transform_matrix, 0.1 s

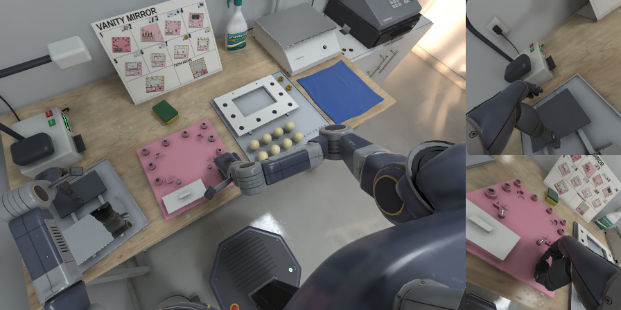R 387 -7 908, -3 0 -100, 100 1 -3, 12, tips 16 27 124, 15 63 125, 6 45 63, -10 43 56, -22 41 51. L 572 437 940, 0 -1 -100, -98 -18 0, 96, tips 15 12 123, 21 -106 124, 4 -106 125, -13 -107 122, -28 -104 102. Base. Camera 153 117 1611, 37 -24 -90, -49 -87 3
right matrix: -0.005 1.000 -0.028 0.387 1.000 0.005 0.003 -0.007 0.003 -0.028 -1.000 0.908; gripper: 0.012; thumb: 0.016 0.027 0.124; index: 0.015 0.063 0.125; middle: 0.006 0.045 0.063; ring: -0.010 0.043 0.056; little: -0.022 0.041 0.051
left matrix: 0.177 -0.984 0.000 0.572 -0.984 -0.177 -0.007 0.437 0.007 0.001 -1.000 0.940; gripper: 0.096; thumb: 0.015 0.012 0.123; index: 0.021 -0.106 0.124; middle: 0.004 -0.106 0.125; ring: -0.013 -0.107 0.122; little: -0.028 -0.104 0.102
base: 0.000 0.000 0.000

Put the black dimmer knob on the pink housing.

right matrix: -0.003 0.999 -0.032 0.386 1.000 0.003 -0.001 -0.009 -0.001 -0.032 -0.999 0.911; gripper: 0.000; thumb: 0.017 0.046 0.118; index: 0.018 0.047 0.120; ring: -0.011 0.042 0.056; little: -0.021 0.041 0.052
